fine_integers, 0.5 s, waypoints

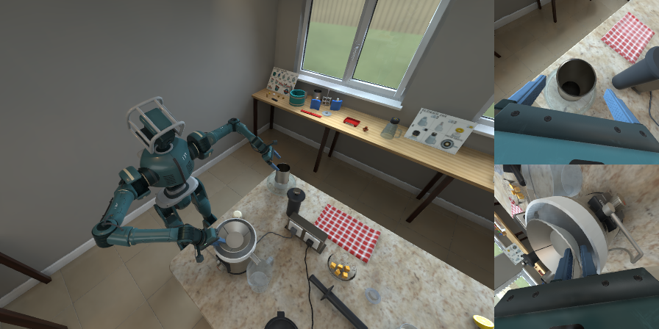R 561 -89 226, 26 54 -80, -43 -68 -60, 17. L 428 533 219, 57 36 -74, 54 -84 0, 110. Base. Camera 973 -314 1161, -51 51 -69, 73 68 -3
56094,-8858,22648,-24099,6689,-1494,1674,42763,53265,21898,-26421,-7660,-10306,11000,0,0,0

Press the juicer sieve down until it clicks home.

55964,-8983,27001,-24794,6893,-1333,78,42756,53259,21917,-26420,-7660,-10310,11000,-11,11,0
